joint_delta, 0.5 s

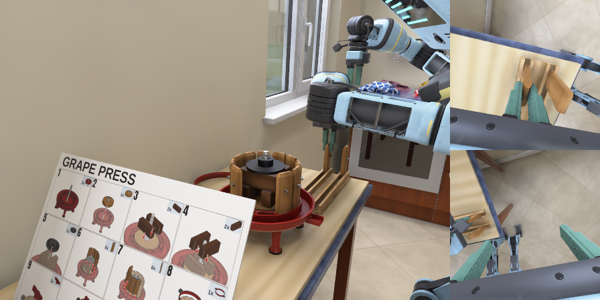R joints 152 55 -93 100 -67 109 -131, 466 -310 1114, 0 0 -100, 0 -100 0, 110. L joints 124 -3 -91 78 95 -89 -8, 476 -95 914, 0 0 -100, -100 -1 0, 11. Torso joints 368. Base. Camera 149 1008 1264, 55 -78 -31, -82 -57 -1

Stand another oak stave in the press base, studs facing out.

L561524541511552447475489 B500500500
